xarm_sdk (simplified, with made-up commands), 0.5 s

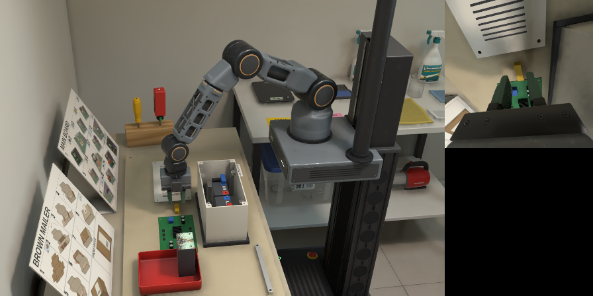R 535 157 864, 0 1 -100, -100 -1 0, 29. Base. Camera 595 1575 1920, -12 -84 -52, -99 13 2
arm.set_servo_cartesian([535.5, 157.3, 863.8, -180.0, 0.5, -89.5])
arm.set_gripper_position(267)
base.move(0.0, 0.0, 0.0)

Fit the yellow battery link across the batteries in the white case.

arm.set_servo_cartesian([534.8, 157.8, 855.2, -179.7, 0.3, -89.5])
